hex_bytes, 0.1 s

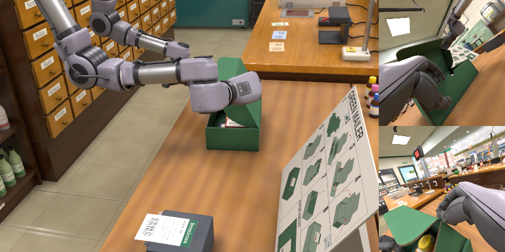R 122 466 1030, 6 51 86, 96 -28 10, 0, tips 15 46 123, 21 54 126, 5 49 125, -11 40 60, -27 38 55. L 27 602 1197, 40 69 -61, -38 73 57, 45, tips 15 -17 124, 23 -77 126, 5 -77 125, -11 -40 66, -27 -37 59. Base. Camera 1504, -3 49 87, 100 6 0

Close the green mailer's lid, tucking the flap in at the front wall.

80C7CC85182678F721FE7800800800800800800800800800800800800800800800800800800800800800AFB800800800800800800800800800800800800800800800800800800
